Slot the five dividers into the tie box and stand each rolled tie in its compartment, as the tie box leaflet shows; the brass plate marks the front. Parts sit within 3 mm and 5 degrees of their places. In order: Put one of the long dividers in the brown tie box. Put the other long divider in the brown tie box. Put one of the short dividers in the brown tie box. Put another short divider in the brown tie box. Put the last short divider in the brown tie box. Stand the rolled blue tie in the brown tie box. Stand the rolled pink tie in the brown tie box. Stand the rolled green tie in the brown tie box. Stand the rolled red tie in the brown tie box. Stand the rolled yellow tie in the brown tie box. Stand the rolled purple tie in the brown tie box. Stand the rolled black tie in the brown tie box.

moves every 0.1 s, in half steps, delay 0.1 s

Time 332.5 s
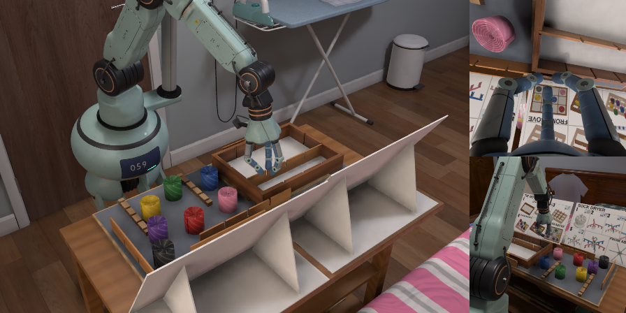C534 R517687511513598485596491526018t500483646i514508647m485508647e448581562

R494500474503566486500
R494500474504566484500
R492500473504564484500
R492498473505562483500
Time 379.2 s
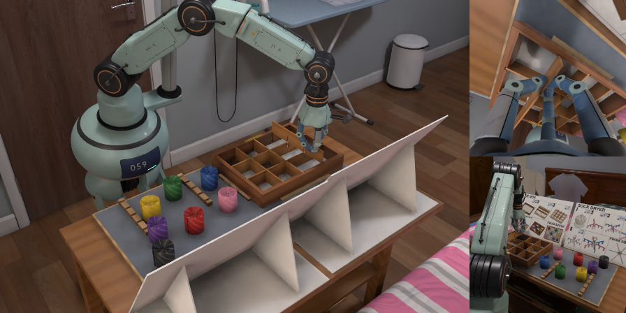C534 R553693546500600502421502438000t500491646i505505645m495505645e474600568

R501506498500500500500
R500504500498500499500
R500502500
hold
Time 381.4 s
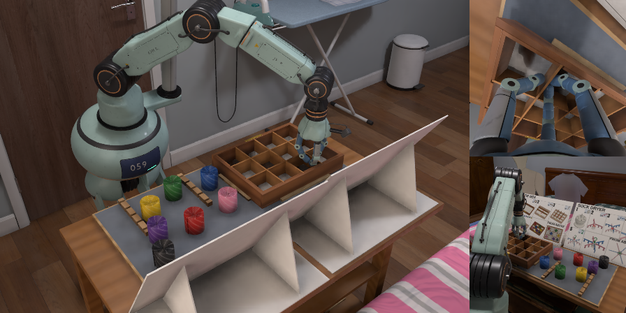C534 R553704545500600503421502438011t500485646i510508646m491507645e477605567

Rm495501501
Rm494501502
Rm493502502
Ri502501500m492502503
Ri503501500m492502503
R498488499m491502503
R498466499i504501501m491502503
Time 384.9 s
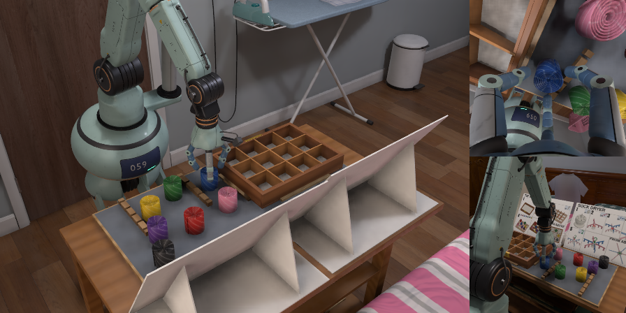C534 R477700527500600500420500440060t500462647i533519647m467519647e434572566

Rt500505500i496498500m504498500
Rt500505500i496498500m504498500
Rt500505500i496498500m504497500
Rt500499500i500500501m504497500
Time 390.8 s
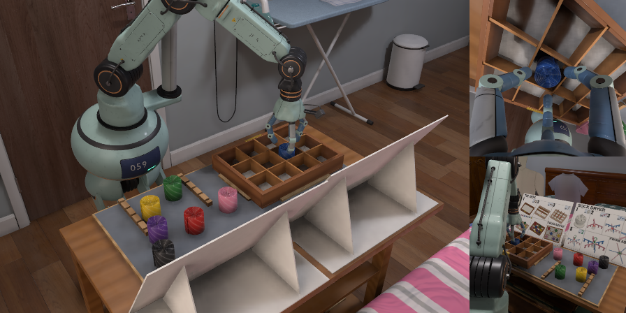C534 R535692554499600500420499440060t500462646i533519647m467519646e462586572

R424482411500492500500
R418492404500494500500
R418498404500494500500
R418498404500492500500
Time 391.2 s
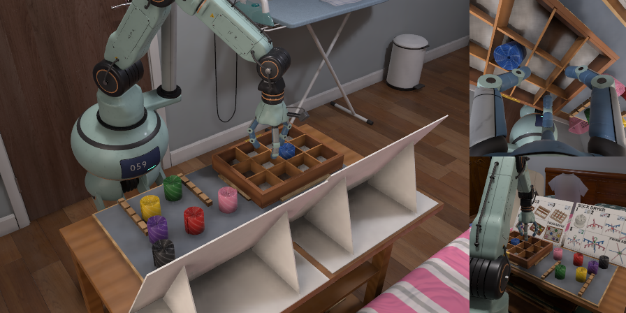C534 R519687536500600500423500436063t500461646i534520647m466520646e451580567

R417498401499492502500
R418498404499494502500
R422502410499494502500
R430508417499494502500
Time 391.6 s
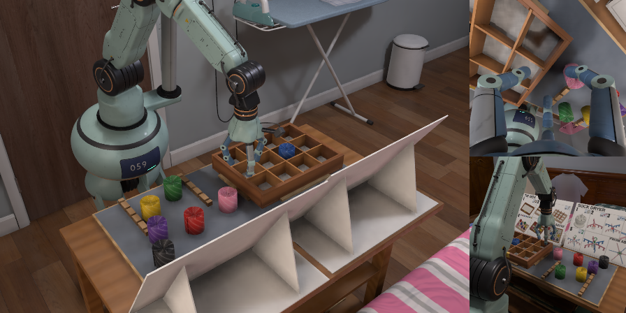C534 R501687514500600500427501432064t500461646i534520647m466520646e443579561

R458522450
R483532482
R497522497
R500508500
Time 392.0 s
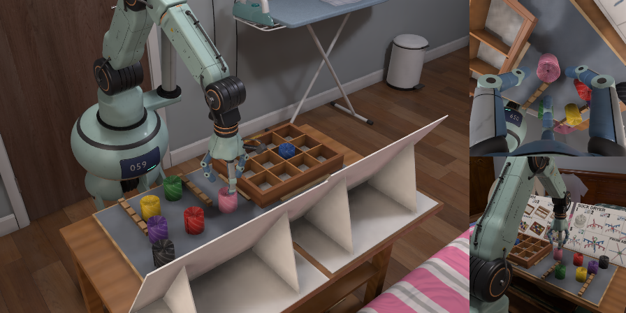C534 R491691503500600501428500430064t500461646i534520647m466520646e442581555

hold
hold
R502500501
hold
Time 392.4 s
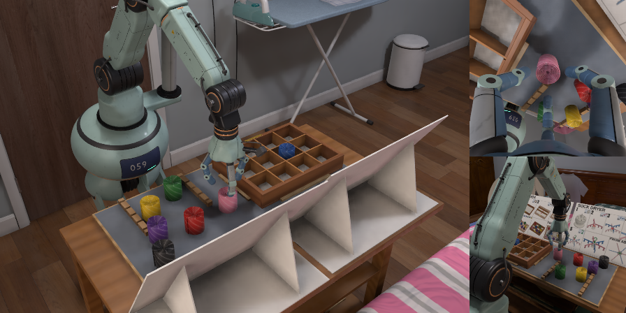C534 R491692502500600500428500430064t500461646i534520647m466520646e442581555

hold
hold
R500518500500498500500
R499536502
R500534500
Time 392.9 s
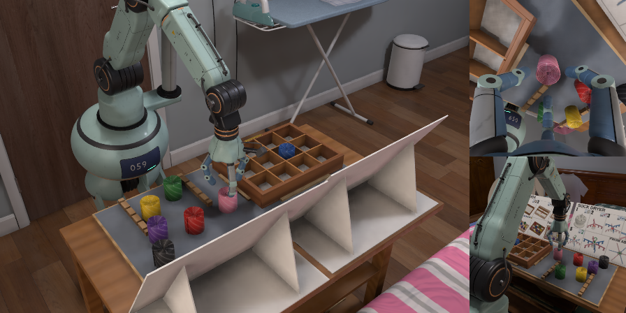C534 R491694503500600500429500430064t500461646i534520647m466520646e443582555

R500524500t500504500i496497500m504498500
R500512500
Rt500504500i496497500m504498500
Rt500504500i496498500m504498500
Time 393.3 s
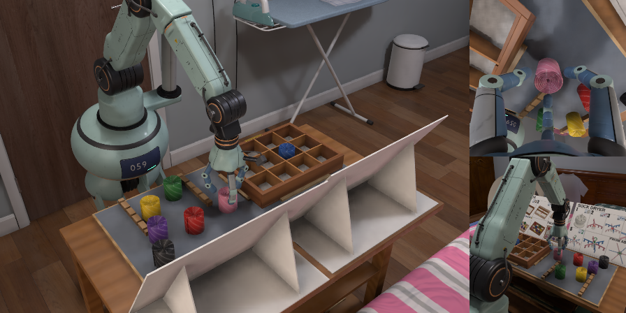C534 R491699503500600500429500430058t500463646i532518647m468519646e444584553

Rt500504500i496498500m504498500
Rt500504500i496498500m504498500
Rt500504500i496498500m504498500
Rt500504500i500501500m499500500
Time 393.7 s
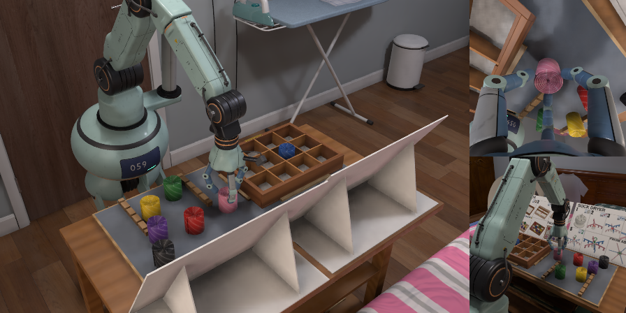C534 R491699503500600500429500430048t500469646i528516647m472517647e444584553

Rt500502500i496498499m504498499
Rt500505498i491495497m508495497
Rt500507497i488492495m513492495
Rm512493496
Rm511494497
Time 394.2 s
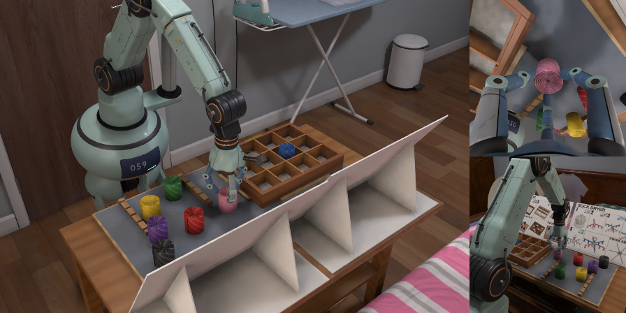C534 R491699503500600500429500430046t500470646i526515646m473516646e444584553

Ri490495497m510495497
Rt500508498
hold
R500496500
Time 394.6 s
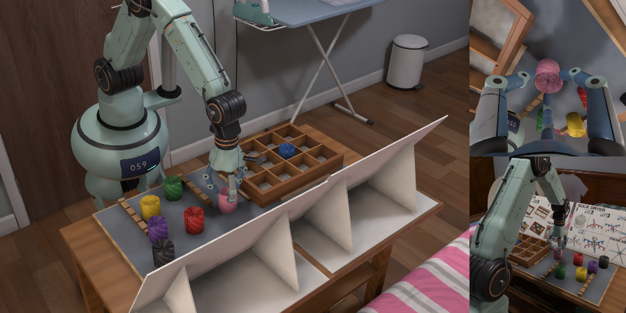C534 R491699503500600500429500430044t500470646i526515646m474515646e444584553

R500480500
R499458502
R502430505500498500500
R509412515500496500500
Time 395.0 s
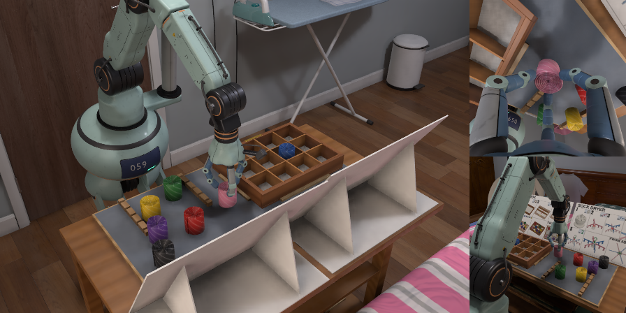C534 R491693503500600500429500429044t500470646i525515646m474516646e443582555

R529434546500488500500
R550466579500480500500
R560488596502478501500
R561496599502476501500m509493497
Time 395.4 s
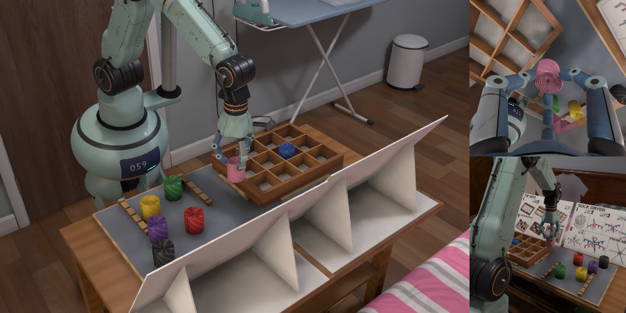C534 R499681515500600499437499422043t500470646i525515646m474516646e440576563

R560500600500476500500
R562500601500476500500
R564500602503476499500
R563500599503476499500
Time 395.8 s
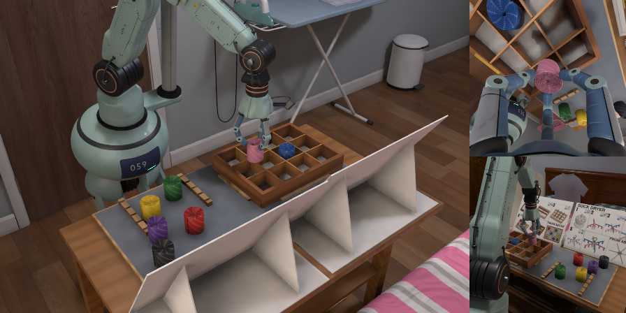C534 R512680537499600499452499412043t500470646i525515646m474515646e443575570

R560500600503476499500i492494497
R560500600503476499500
R562500601500476500500
R563502599500476500500
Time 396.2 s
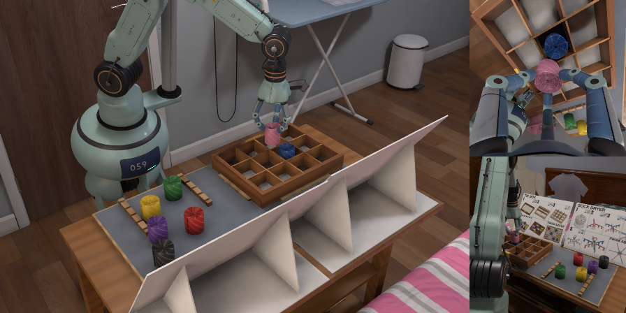C534 R526680560499600500469499405043t500470646i525514646m474515646e450577575

R560508596503476499500
R551518586503478499500
R534546555501486498500
R514568523
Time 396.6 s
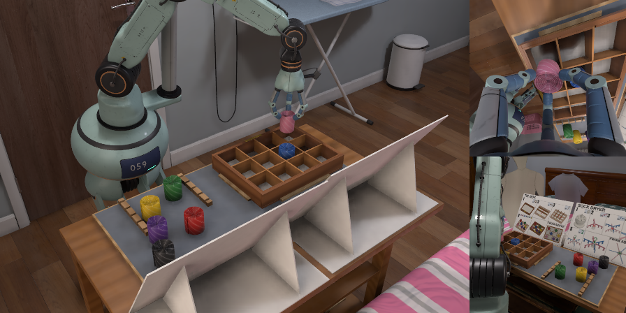C534 R538683579499600499486499401043t500470646i525514646m475515646e459581582

R503562503
R501542498
R498520499
R498506499
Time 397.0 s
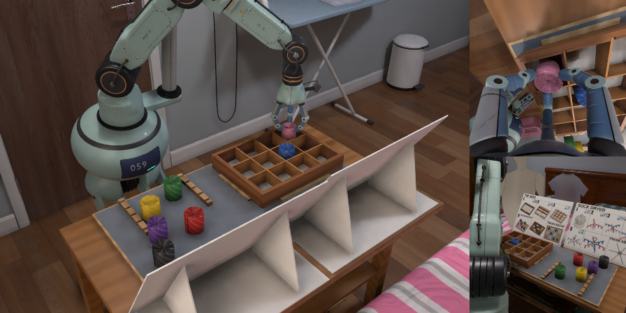C534 R539695581500600500486499401043t500470646i525514646m475515646e465586582

hold
R500500500
hold
Rt500508497i493494497m508494497
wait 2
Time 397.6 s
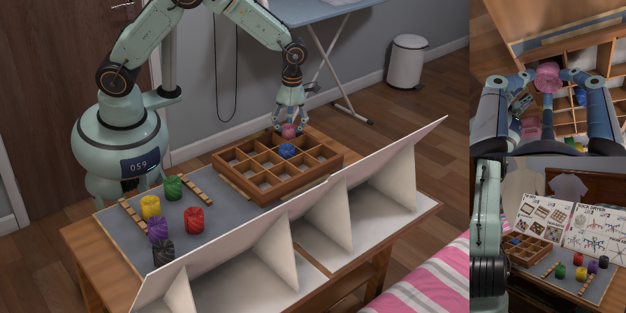C534 R539696581500600500486500401043t500470646i525514646m475515646e466586582

R500504500
R500510500
R501512498
R501510498t500506498i494496498m506495498
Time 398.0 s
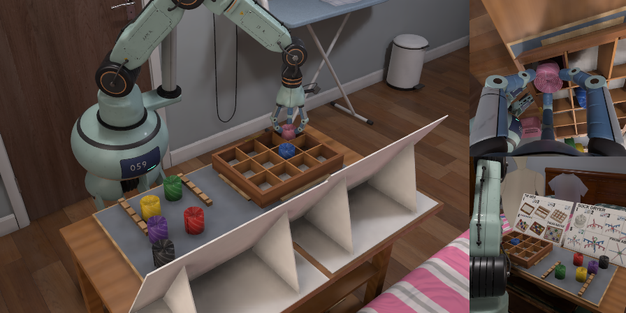C534 R539697581500600500486500401043t500470646i526514646m475515646e466587582

R500506500t500502499i498498499m502498499
Rt500499500i501501500m499501500
Rt500497500i503502500m497502500
Rt500495500i504502500m496502500
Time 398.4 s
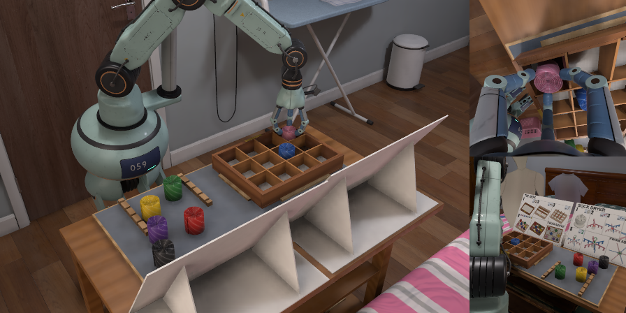C534 R539698581500600500486500401046t500468646i527515646m473516646e467587582

Rt500493500i506504500m494503500
Rt500496500
Ri503502500
hold
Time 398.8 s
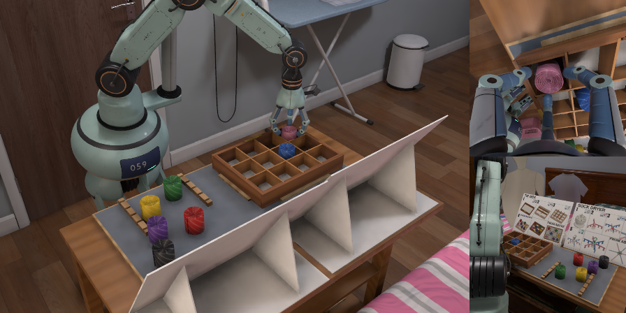C534 R539698581500600500486500401060t500462646i533519646m467519646e467587582

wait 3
R500496500
R500474500
R492452494t500498500i502501500m498501500
R462452471500498500500
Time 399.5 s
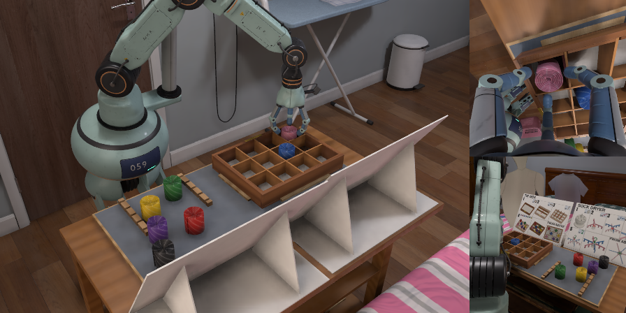C534 R539696581500600500486500401060t500462646i533519646m467519646e466586582

R428464444502496501500
R410480430502496501500
R401492425499496502500
R402498427499496502500
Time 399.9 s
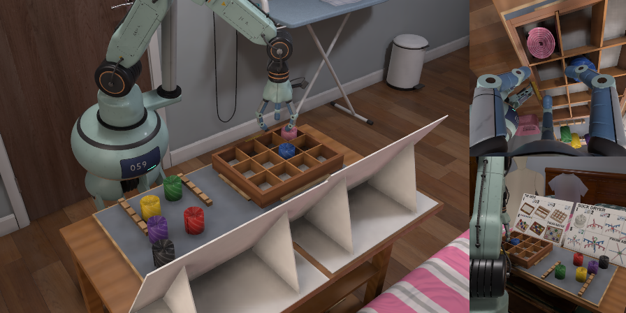C534 R525688570500600500489500401064t500460646i535519646m465520646e453578579

R401500425499496502500
R399500424499496502500
R401498425499496502500
R401498425499496502500
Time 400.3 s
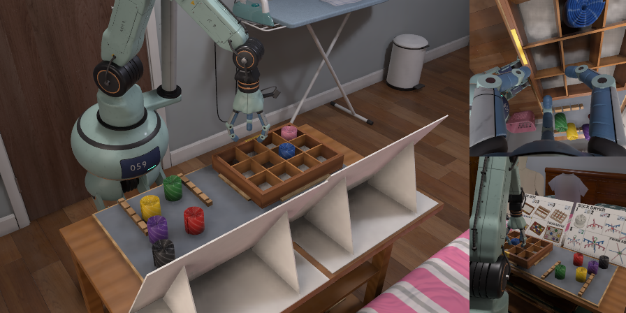C534 R503687554500600500492500400064t500460646i535520646m465520646e438571575

R399500424499494502500
R401500425
R401498425499496502500
R401498425499496502500
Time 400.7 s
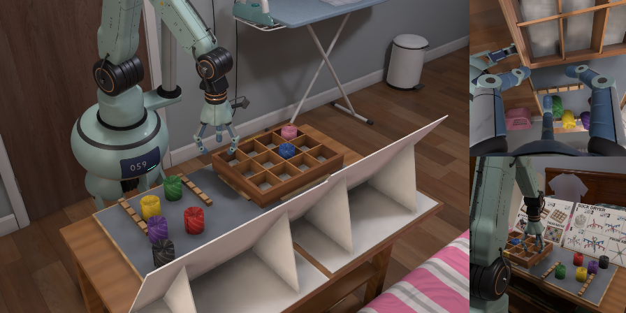C534 R481687537501600501495501400064t500460646i535520646m465520646e427568575

R401500425499496502500
R405504426498496504500
R416510435497496503500
R448522459
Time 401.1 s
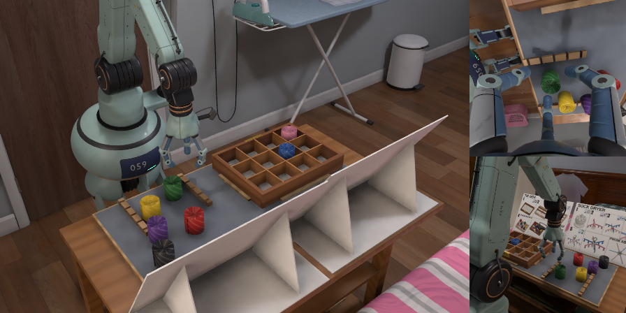C534 R460687521501600501498501400064t500460646i535520646m465520646e422567574

R481532483
R497524497499500502500
hold
hold
